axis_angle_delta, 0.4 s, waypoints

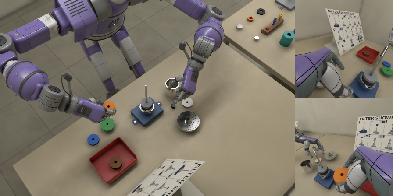R 475 -277 178, -21 60 -77, 95 33 0, 26, tips 15 18 124, 15 74 126, 6 45 67, -10 41 59. L 534 -27 116, -29 -57 -77, -90 45 0, 34, tips 15 -13 124, 15 -80 125, 7 -43 74, -10 -40 65. Base. Camera 1044 -469 1142, -45 29 -84, 57 82 -2

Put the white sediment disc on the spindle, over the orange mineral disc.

right position: 1.6 11.8 6.9; rotation: 0.00 0.01 1.00 10.7; gripper: 1.1; thumb: 0.0 0.7 -0.1; index: 0.1 -0.6 -0.1; middle: 0.0 0.0 0.0; ring: 0.0 0.0 0.0
left position: 2.5 10.0 -6.0; rotation: -0.01 -0.01 1.00 11.2; gripper: 3.4; thumb: 0.0 0.0 0.0; index: 0.0 0.0 0.0; middle: 0.0 0.0 0.0; ring: 0.0 0.0 0.0
base: 0.0 0.0 0.0
